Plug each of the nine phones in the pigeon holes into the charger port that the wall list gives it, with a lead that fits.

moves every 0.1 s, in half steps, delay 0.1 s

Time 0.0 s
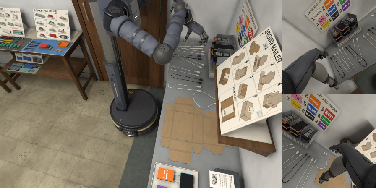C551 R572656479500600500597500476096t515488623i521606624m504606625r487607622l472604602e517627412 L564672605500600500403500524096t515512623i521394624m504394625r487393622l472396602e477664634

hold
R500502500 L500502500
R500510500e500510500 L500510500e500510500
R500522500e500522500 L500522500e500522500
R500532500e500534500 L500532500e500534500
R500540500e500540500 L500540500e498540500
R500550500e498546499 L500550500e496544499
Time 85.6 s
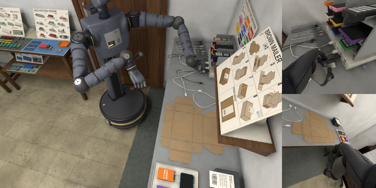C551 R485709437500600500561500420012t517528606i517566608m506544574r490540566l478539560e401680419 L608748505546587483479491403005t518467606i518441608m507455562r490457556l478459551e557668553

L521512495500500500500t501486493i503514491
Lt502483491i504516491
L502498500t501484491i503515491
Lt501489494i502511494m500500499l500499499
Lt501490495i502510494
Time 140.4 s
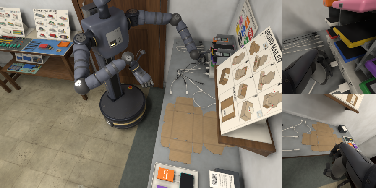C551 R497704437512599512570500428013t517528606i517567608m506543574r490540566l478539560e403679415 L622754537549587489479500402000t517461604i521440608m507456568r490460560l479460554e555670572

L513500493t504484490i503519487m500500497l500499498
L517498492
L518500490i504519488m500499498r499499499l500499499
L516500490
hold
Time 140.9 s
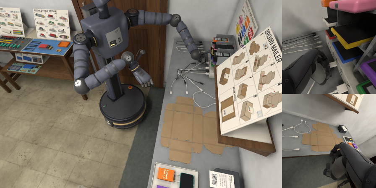C551 R497704437512599512570500428013t517528606i517567608m506543574r490540566l478539560e403679415 L623754537549587490479500402000t514460604i519440608m507456564r490459557l478459552e555671570

Lr500498499
hold
hold
Lt505487493i503517490m500500501r500500501
Lt504497498i502507495m500501505r500500503l500501501
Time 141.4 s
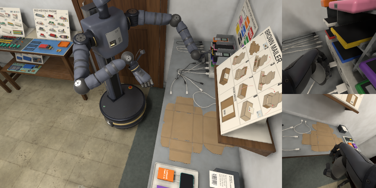C551 R497704437512598512570500428013t517528606i517567608m506543574r490540566l478539560e403679415 L623754536549587490479500402000t514460604i518440608m507455563r490457556l478458551e555671570

Lt503508502i499496498m500500506r500502508l500501504
Lt503511503i498493499m500502508r500502508l501502507
Lt504513505i498492500m500500507
Lt506514506i499495501r500501503
Lt508513505i500499500l500500502
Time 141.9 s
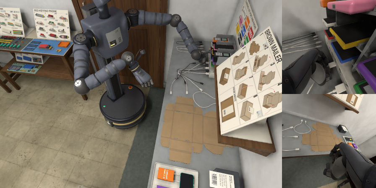C551 R497704437512599512570500428013t517528606i517567608m506543574r490540566l478539560e403679415 L624753536549587489478500402007t512467603i517433607m507457573r490459565l479461558e555671570

Lt509512504
L500504500t501500500
L491498506500500500500t498495499i500501501
L487498507t497494499
L487498505
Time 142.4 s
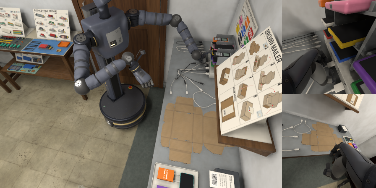C551 R497704436512599512570500428013t517528606i517567608m506543574r490540566l478539560e403679415 L624754535549587489478500402016t518475607i517433608m507456574r490460566l478460559e555671570

L486488503
L484468504
L471448507500496500500
L449438512500492500500
L428456517500484498500
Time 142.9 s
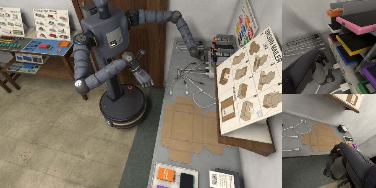C551 R497704436512599512570500428013t517528606i517567608m506543574r490540566l478539560e403679415 L618746537549586490480500402013t517473607i517434608m507456574r490460566l478460559e556666576

L412488519500476498500
L422520516500478498500e499502506
L447538512500484500500
L471534507
L488516503500496500500
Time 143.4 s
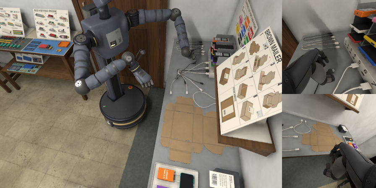C551 R497704436512599512570500428013t517528606i517567608m506543574r490540566l478539560e403679415 L600746542552586497496499400013t517473607i517434608m507456574r490460566l478460559e555664581

hold
L500500500
hold
L499508496502496501500
L496518491502486501500
L492526485500480500500
